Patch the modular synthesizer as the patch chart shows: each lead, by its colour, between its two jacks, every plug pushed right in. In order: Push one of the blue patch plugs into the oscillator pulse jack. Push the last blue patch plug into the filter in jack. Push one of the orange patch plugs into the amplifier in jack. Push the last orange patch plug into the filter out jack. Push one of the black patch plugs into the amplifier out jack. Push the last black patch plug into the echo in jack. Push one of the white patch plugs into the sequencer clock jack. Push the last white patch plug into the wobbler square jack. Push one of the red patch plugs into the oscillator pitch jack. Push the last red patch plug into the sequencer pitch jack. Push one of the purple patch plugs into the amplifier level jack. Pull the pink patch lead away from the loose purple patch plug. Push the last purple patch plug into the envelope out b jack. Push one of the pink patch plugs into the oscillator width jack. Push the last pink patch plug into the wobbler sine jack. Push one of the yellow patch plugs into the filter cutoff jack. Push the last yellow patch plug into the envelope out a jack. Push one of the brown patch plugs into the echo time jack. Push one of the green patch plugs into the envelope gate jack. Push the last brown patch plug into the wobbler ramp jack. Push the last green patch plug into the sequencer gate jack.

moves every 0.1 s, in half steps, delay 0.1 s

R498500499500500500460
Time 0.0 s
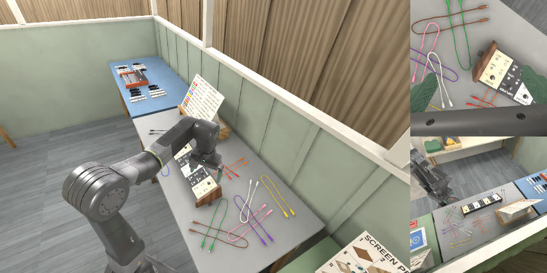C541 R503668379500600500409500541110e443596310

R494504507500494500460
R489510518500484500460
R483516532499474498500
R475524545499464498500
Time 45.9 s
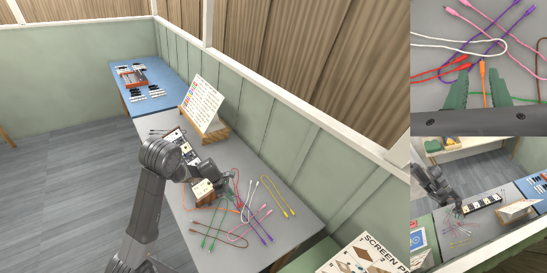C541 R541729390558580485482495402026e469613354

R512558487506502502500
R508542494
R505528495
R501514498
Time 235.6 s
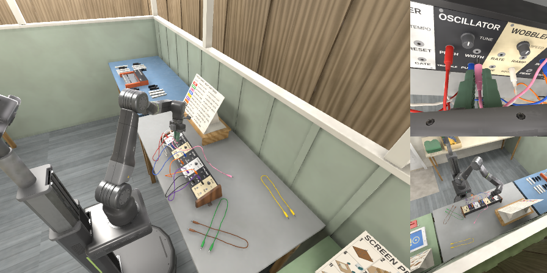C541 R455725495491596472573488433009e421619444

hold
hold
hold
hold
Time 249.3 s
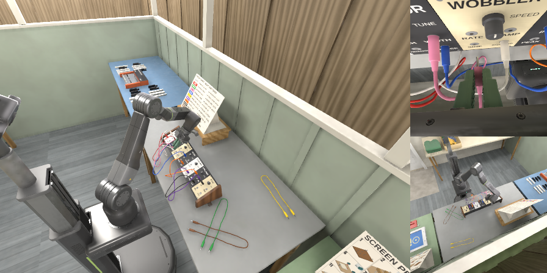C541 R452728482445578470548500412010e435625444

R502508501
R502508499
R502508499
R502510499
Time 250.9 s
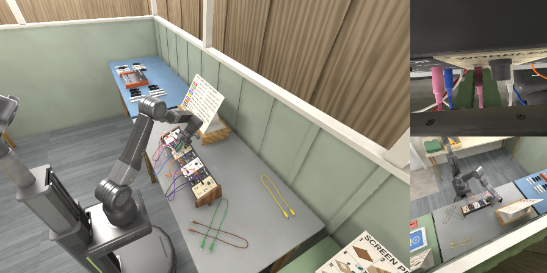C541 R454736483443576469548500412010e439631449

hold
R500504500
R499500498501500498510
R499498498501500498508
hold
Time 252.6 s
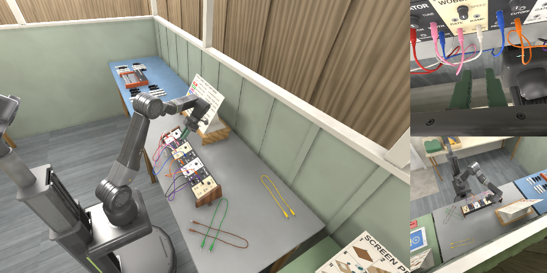C541 R469704480449581470542493409028e438621438

R591468434485522471500
R594480431484524468500
R598496432483526466500
R601508435483526466500
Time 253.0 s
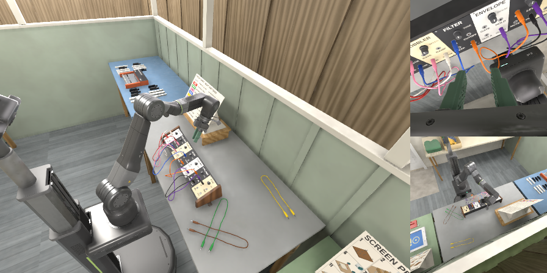C541 R489697466462587469521475405032e441618430

R603520438483524466500
R603526438483524464500
R600528439485522465500
R600530439485520465500
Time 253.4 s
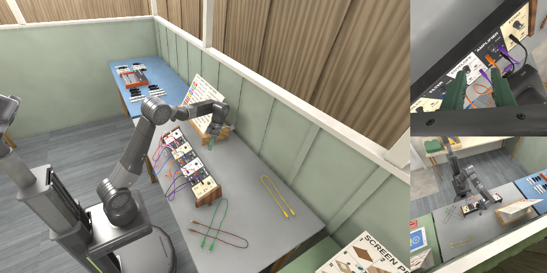C541 R512701452479591463494461408032e449620427

R600532439485520465500
R600534441488520463500
R600536441489518464500
R600536439489516464500
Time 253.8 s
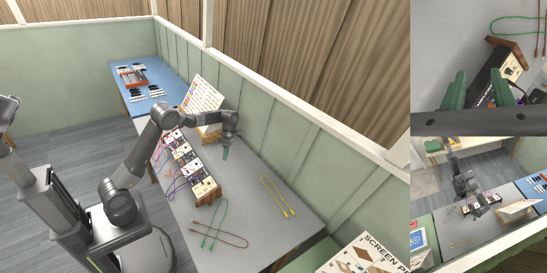C541 R534708439496590456470457415032e457625425

R598536438490516462500
R598534438490514462500
R598534438492512462500
R598536438494512463500
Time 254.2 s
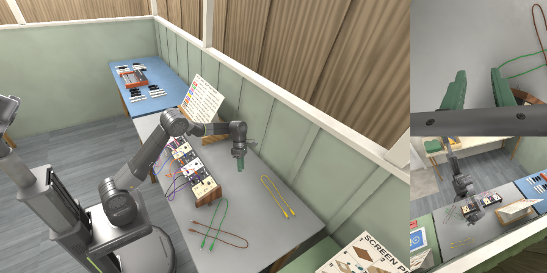C541 R556716426514585449449462423032e467632423

R596536440496510462500
R596538440496508462500
R595538437496506463500
R594540439498506464500
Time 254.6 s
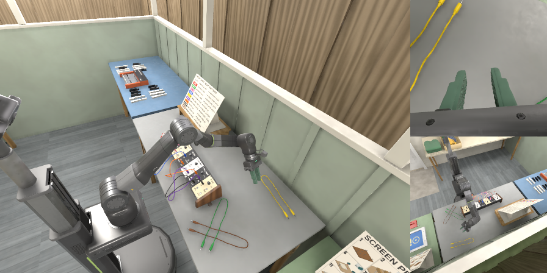C541 R577723412532577444434476429032e477641419

R592540441502504465500
R585542443501500467500
R573542448501498473500
R560544457502498478500
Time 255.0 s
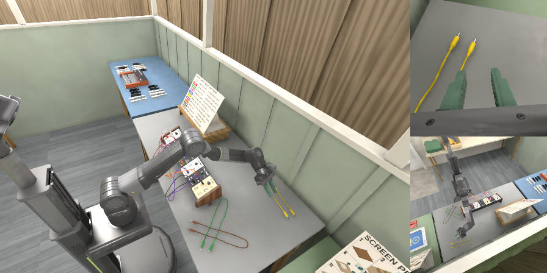C541 R599733398549566443428494431032e490655412

R547542466502498484500
R532540474500498492500
R519532483
R509526490
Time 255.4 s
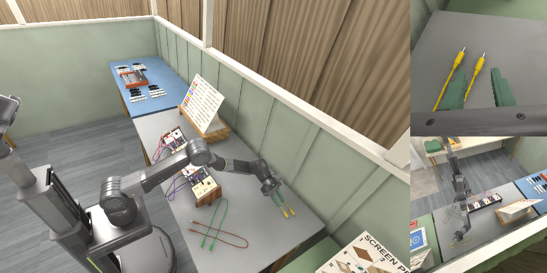C541 R606741391553563444428500431032e494663409

R503514497
hold
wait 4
R496498501
hold
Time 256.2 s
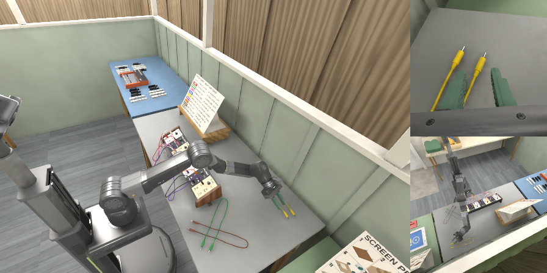C541 R607744391554563444428500431032e496666408

hold
hold
R504506493
R512516487500502500500
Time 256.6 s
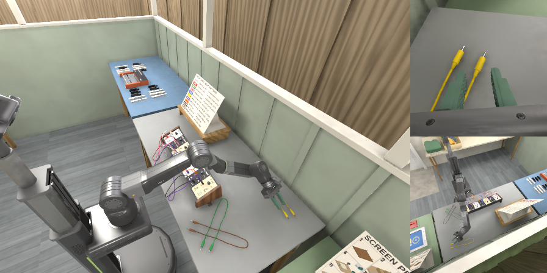C541 R607744391554563444428500431032e496666408

R516522482
R518522482
R515520483
R513516485
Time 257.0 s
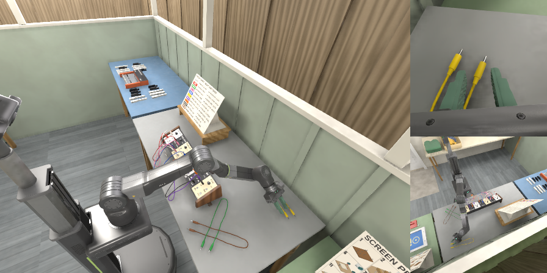C541 R612749386553563443427500431032e499674406

R508512488
R504506493
R501502496
R499500498500500500468
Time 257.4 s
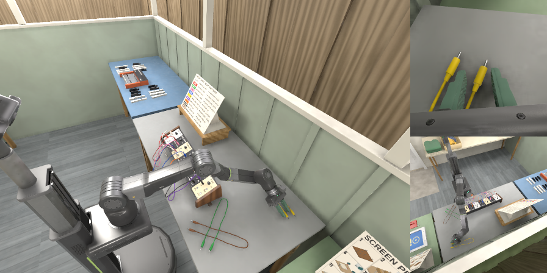C541 R613752385553563443427500431032e500677405

R498498499
hold
hold
hold
hold
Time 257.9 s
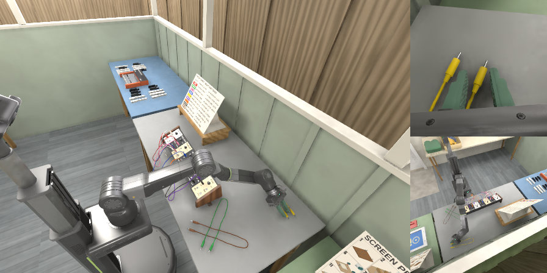C541 R614752384553563443427500431017e500677405

hold
hold
R498482501
R498464501
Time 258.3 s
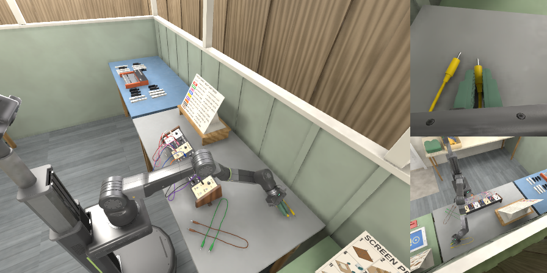C541 R614752384553563443427500431010e500677405

R493444502501498502500
R489432503500496506500
R481412507500494508500
R474400511499492510500
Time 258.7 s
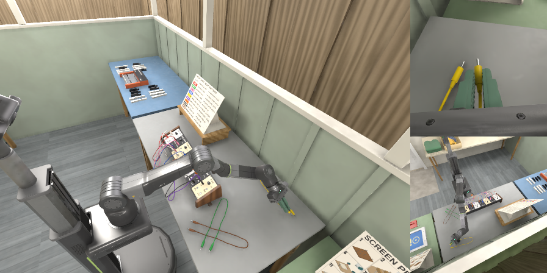C541 R613741385553564445429498430010e498669405

R466390517500490515500
R458390525500488516500
R450398544500486516500
R445410561500484516500
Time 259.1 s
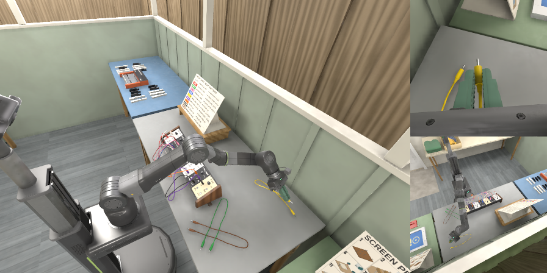C541 R606718388551569448435491425010e490652405

R441422575501482517500
R437434584501480517500
R435444592501476517500
R434450594503474518500
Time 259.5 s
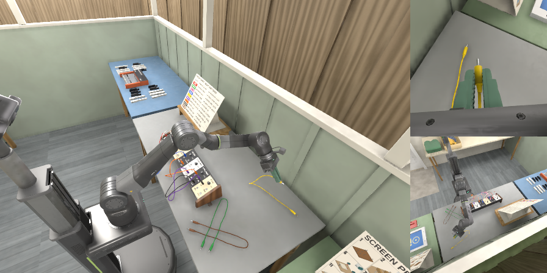C541 R594701404548575456448484416010e478637410

R432454595503472518500
R430458594503472519500
R422468592502470521500
R415482588500470523500
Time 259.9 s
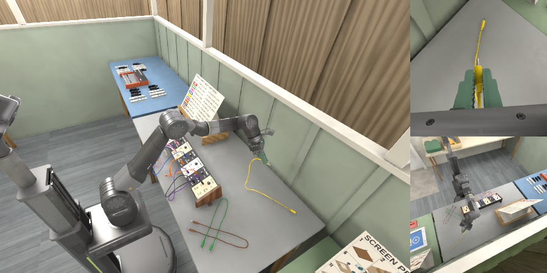C541 R577690428545583468472480406010e464626416

R404496581499468525500
R400510576498468529500
R396518568498468531500
R393526563497468532500
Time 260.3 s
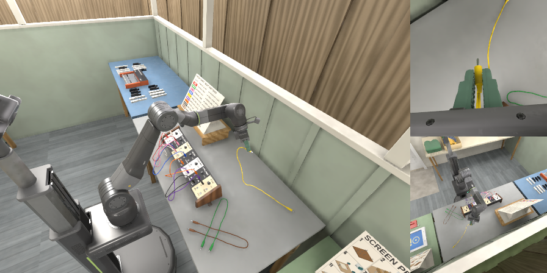C541 R559690444537590476496476403010e456621419

R390530558497466534500
R389532554497464534500
R385530547495464534500
R380526537495464534500
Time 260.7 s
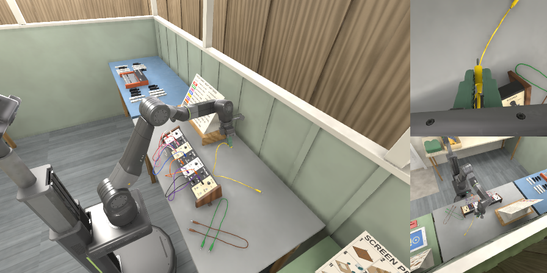C541 R535696457519596481528476407010e447617422

R376520521492466535500
R374514506492470537500
R374502491490476535500
R373494479489482532500
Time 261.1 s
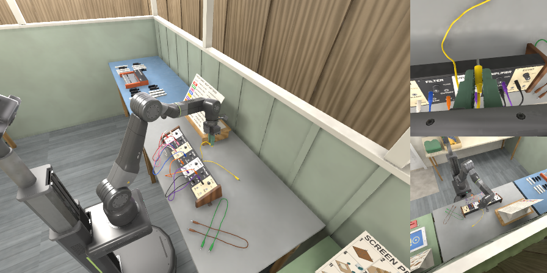C541 R508701463499598478556482419010e439613423

R373494472488488528500
R378504474490494522500
R399532482496498513500
R426560491501500504500
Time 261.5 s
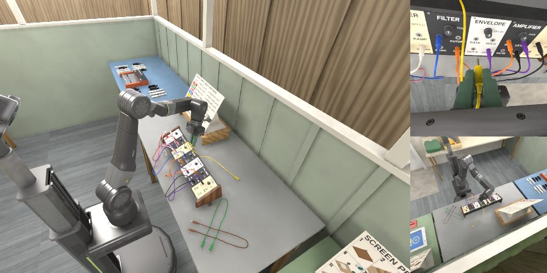C541 R481701459483594470567489427010e428608420

R463574500502502501500
R494574507502502499500
R512564508
R517550507
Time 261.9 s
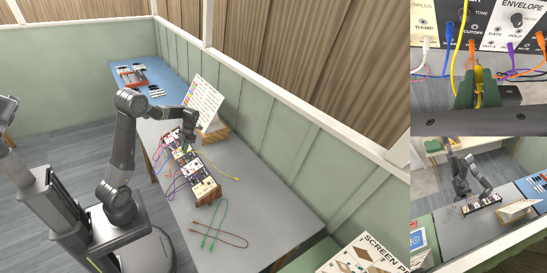C541 R472716459481594471567490427010e427609423

R515536506
R510526503
R504514501
hold
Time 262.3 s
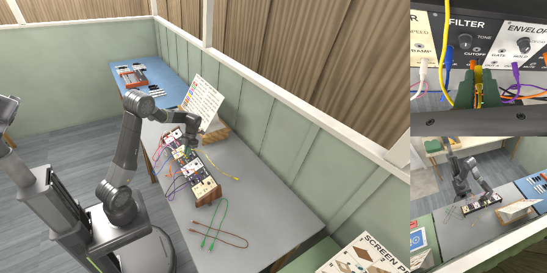C541 R475725460481594471567491426010e432613428

R499498498
hold
hold
hold
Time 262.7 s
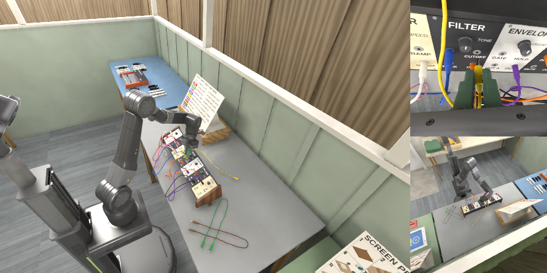C541 R475725461481594471567491426010e432613428

hold
R499498496
hold
hold
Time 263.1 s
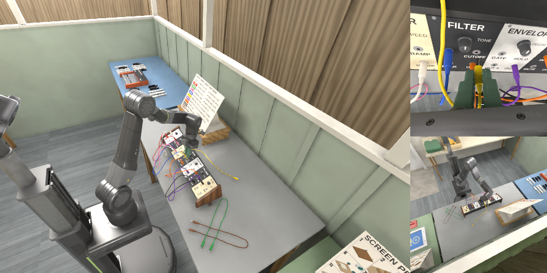C541 R475725460481594471567491426010e432613428

hold
R498500499
R498504499
R500506500
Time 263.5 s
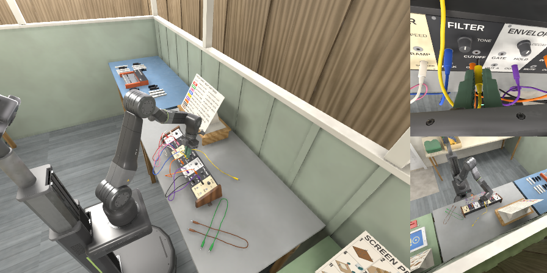C541 R475726460481594471567491426010e432613428

R502508501
R502510501
R502510501
R502508501
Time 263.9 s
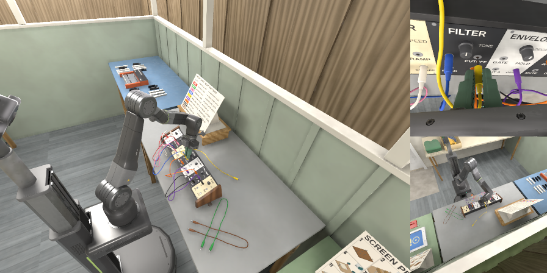C541 R476728461481594471567491426010e433614430

R502508501
R502510501
R504512501
R504512501
